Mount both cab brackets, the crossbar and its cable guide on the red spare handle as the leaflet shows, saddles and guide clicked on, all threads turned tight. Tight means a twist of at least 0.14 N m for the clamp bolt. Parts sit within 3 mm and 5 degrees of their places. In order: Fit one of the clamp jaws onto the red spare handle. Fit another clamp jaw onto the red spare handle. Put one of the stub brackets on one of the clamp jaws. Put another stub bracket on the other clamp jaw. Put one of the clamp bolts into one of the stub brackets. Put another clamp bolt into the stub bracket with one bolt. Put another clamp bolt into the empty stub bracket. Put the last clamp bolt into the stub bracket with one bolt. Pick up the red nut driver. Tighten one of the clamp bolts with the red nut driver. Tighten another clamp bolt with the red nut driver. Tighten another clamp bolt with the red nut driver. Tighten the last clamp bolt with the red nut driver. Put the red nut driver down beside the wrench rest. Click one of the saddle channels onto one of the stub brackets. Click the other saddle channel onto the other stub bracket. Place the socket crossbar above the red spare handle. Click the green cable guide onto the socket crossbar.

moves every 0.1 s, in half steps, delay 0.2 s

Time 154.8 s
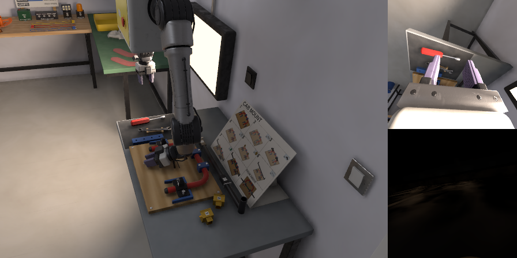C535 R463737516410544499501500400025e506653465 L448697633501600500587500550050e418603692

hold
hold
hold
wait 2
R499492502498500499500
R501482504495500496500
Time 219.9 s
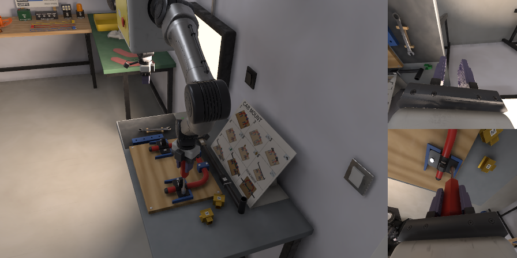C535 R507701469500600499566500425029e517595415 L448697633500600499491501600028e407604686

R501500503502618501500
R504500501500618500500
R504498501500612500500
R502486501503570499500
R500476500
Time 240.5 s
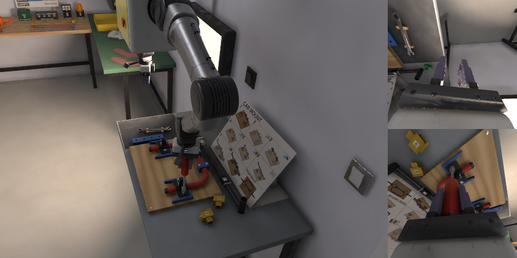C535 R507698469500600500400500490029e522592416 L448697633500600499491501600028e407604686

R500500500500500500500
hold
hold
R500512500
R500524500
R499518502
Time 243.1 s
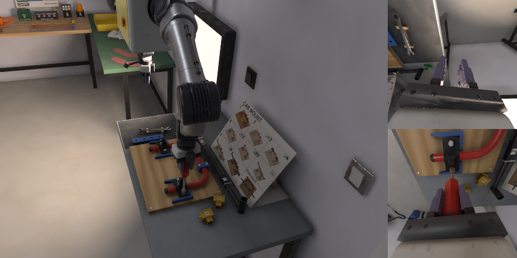C535 R507702469500600500599500515029e510595414 L448697633500600499491501600028e407604686

R500500500500614500500
R501500503500616500500
R501498503500608500500
R502486501500568500500
R502476501
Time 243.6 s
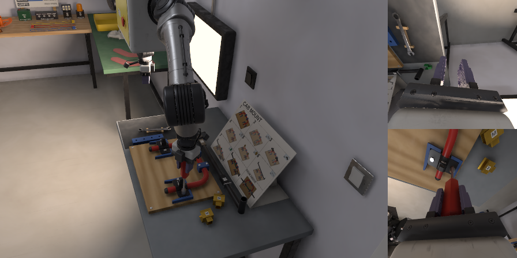C535 R507702469500600499562500421029e500597413 L448697633500600499491501600028e407604686

R502482501502492501500
R498494499500474500500
R498500499500440500500
R500500500500406500500
R503498499500390500500
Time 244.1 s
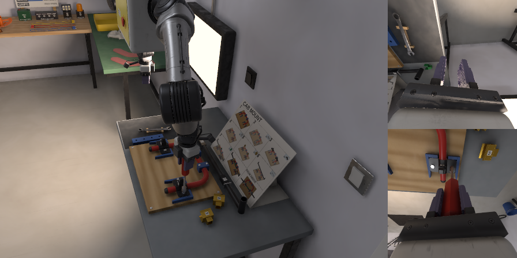C535 R507698469499600500565500424029e504594412 L448697633500600499491501600028e407604686

R498498499500388500500
R498500499500388500500
R500500500500388500500
R503500499500388500500
R501498498500388500500
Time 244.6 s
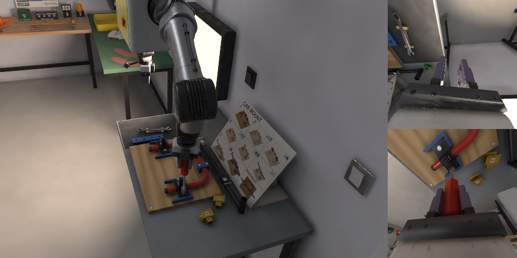C535 R507698469500600499597500525029e512593413 L448697633500600499491501600028e407604686

R500498500500388500500
R500500500500388500500
R500500500500386500500
R500500500500388500500
R500498500500388500500
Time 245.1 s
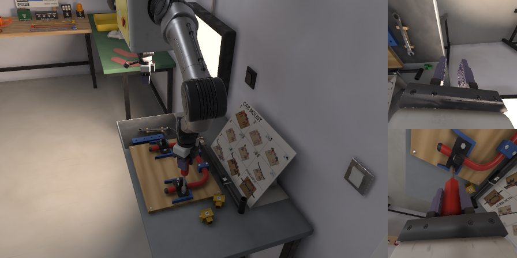C535 R507698469501600500536500593029e516592414 L448697633500600499491501600028e407604686

R500500500500388500500
R500500500500386500500
R499500502500388500500
R500498500500388500500
R500498500500388500500
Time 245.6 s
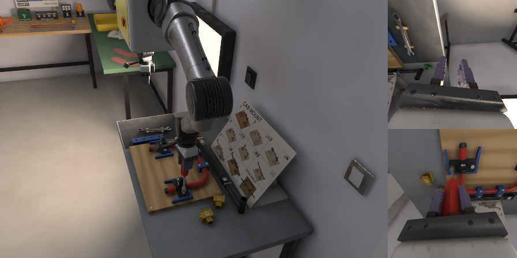C535 R507698469501600500429501571029e519592415 L448697633500600499491501600028e407604686

R500500500500386500500
R497500501499394502500
R498500499499434502500
R500498500500476500500
hold
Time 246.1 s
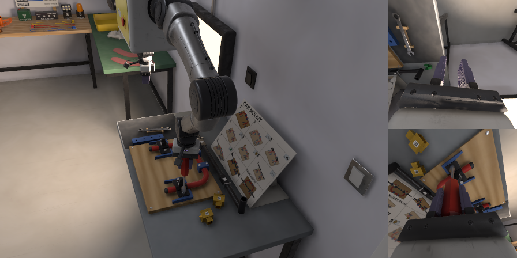C535 R507698469500600500400500490029e521592415 L448697633500600499491501600028e407604686

hold
R500512500
R500524500
R500520500
hold
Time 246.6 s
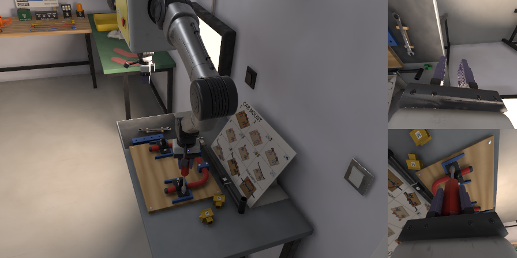C535 R507700469500600500401500486029e521594416 L448697633500600499491501600028e407604686

hold
hold
R500498500500548500500
R500498500500594500500
R501500498500614500500
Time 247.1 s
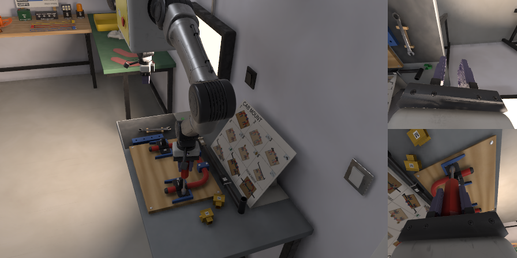C535 R507702469500600501400500510029e520595416 L448697633500600499491501600028e407604686

R501500498500614500500
R501500498498614499500
R500498500497616501500
R501498498498616499500
R499500497498614499500
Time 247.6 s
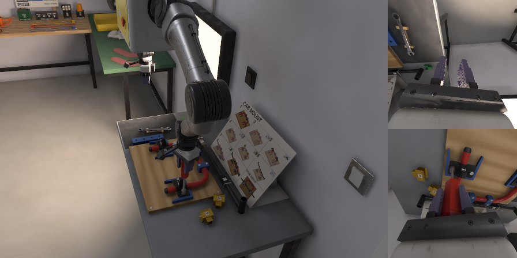C535 R507702469500600500460500592029e517595415 L448697633500600499491501600028e407604686

R499500497498614499500
R501500498499616502500
R499500497499616502500
R498500499498614499500
R498498499498614499500
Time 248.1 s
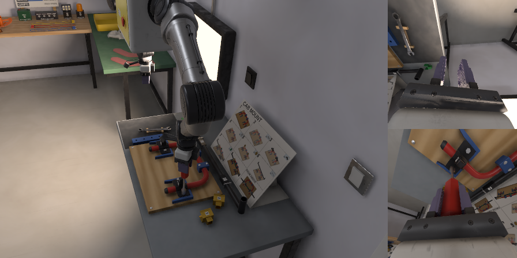C535 R507702469500600500553500585029e514595414 L448697633500600499491501600028e407604686

R498498499499614502500
R500498500499616502500
R500500500499616502500
R500500500500614500500
R500500500500614500500
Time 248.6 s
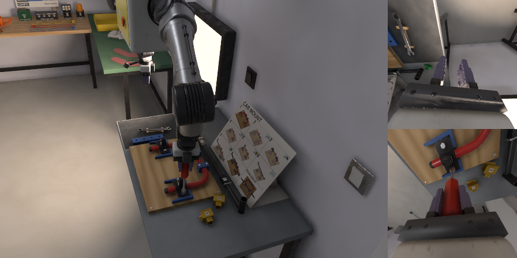C535 R507702469500600500599500483029e508596413 L448697633500600499491501600028e407604686

R501500503500614500500
R501498503500606500500
R502488501500568500500
R502478501
R502482501503492499500
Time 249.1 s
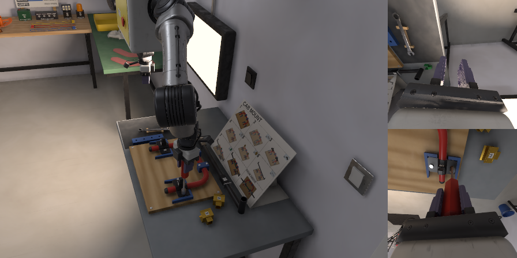C535 R507700469499600499553500415029e498597412 L448697633500600499491501600028e407604686

R498492499501472498500
R498498499500440500500
R500500500500406500500
R501500498500390500500
R499500497499390502500
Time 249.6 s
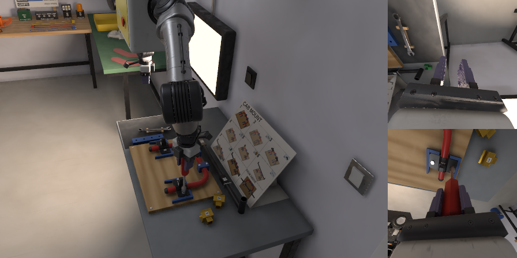C535 R507699469500600500589500455029e505594412 L448697633500600499491501600028e407604686

R501498498499390502500
R500498500500388500500
R500500500500388500500
R500500500500388500500
R503500499500388500500
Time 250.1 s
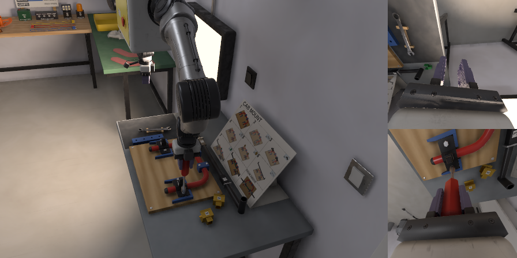C535 R507699469500600499584501554029e513593413 L448697633500600499491501600028e407604686

R500498500500386500500
R500500500502388501500
R500500500502388501500
R500500500500388500500
R500498500500386500500
